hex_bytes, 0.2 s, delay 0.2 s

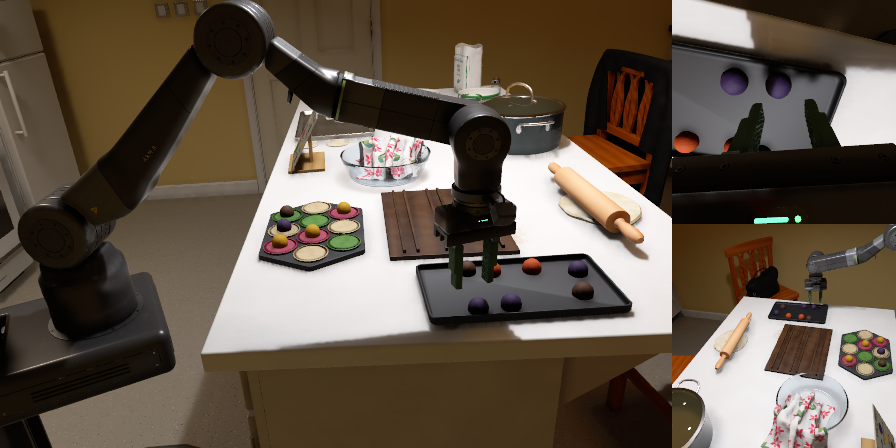R 180 441 722, -1 100 0, -96 -1 -26, 42. Base. Camera 503, -3 42 91, 100 7 0

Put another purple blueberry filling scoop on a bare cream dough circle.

8097FA8078008008009E9800800800
